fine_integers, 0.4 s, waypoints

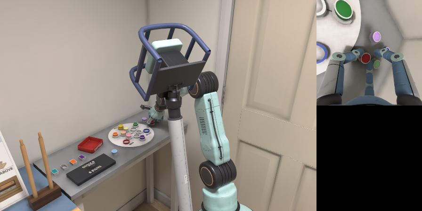R 581 -12 34, 61 -1 -79, 38 -87 31, 29, tips 0 -24 147, 18 10 146, -19 12 146. Base. Camera -656 670 787, 78 -46 -42, -51 -86 0
58083,-1160,3377,27280,7072,9302,2890,0,-2379,14654,1796,1045,14568,-1926,1218,14611,0,0,0

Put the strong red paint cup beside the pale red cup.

56475,2122,7473,27205,7850,9430,1283,0,-2051,14561,1597,908,14539,-1568,920,14534,3,-1,0
